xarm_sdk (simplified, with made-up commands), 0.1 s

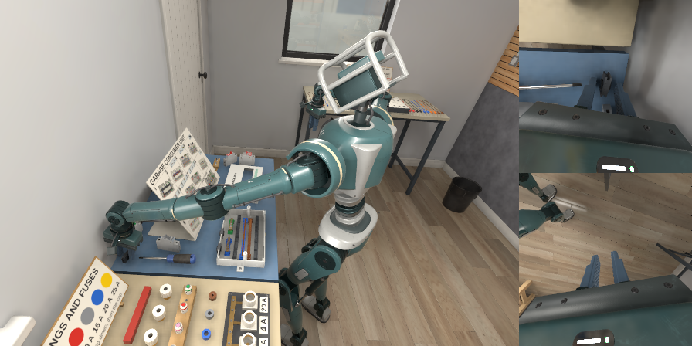R 391 -383 197, 0 -1 -100, 93 -36 0, 22. L 464 677 25, 12 7 -99, 86 49 14, 33. Base. Camera -260 872 847, 51 -64 -58, -75 -66 6
right.set_servo_cartesian([391.4, -383.4, 196.8, -179.8, 0.4, 69.2])
right.set_gripper_position(167)
left.set_servo_cartesian([464.4, 677.2, 25.2, 172.2, 0.1, 119.7])
left.set_gripper_position(252)
base.move(0.0, 0.0, 0.0)

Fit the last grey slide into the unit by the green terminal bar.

right.set_servo_cartesian([391.3, -383.4, 196.8, -179.8, 0.4, 69.2])
left.set_servo_cartesian([463.7, 677.8, 23.9, 172.2, 0.0, 119.8])
